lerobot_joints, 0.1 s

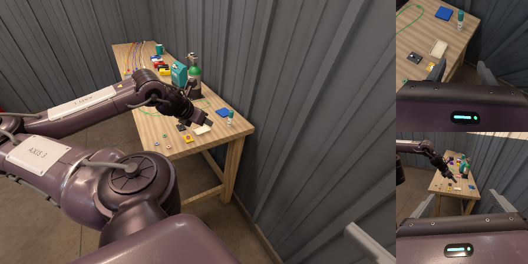R joints 57 37 -22 142 -60 4 -95, 315 64 403, 11 98 -17, 95 -5 32, 110. L joints 91 138 -81 134 -54 -9 -71, 328 554 190, 65 30 -70, 42 -91 0, 65. Torso joints 691. Camera 89 79 572, 32 70 -64, 91 -42 0
{"right_j1.pos": 56.6, "right_j2.pos": 36.6, "right_j3.pos": -21.9, "right_j4.pos": 141.7, "right_j5.pos": -59.6, "right_j6.pos": 3.8, "right_j7.pos": -95.4, "right_grip.pos": 100, "left_j1.pos": 90.9, "left_j2.pos": 138.2, "left_j3.pos": -80.9, "left_j4.pos": 133.6, "left_j5.pos": -54.1, "left_j6.pos": -9.5, "left_j7.pos": -71.4, "left_grip.pos": 59, "t1.pos": 690.5}

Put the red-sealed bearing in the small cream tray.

{"right_j1.pos": 56.4, "right_j2.pos": 36.6, "right_j3.pos": -21.9, "right_j4.pos": 141.8, "right_j5.pos": -59.6, "right_j6.pos": 3.7, "right_j7.pos": -95.6, "right_grip.pos": 100, "left_j1.pos": 89.1, "left_j2.pos": 135.0, "left_j3.pos": -83.6, "left_j4.pos": 130.8, "left_j5.pos": -55.0, "left_j6.pos": -15.6, "left_j7.pos": -64.6, "left_grip.pos": 52, "t1.pos": 691.4}
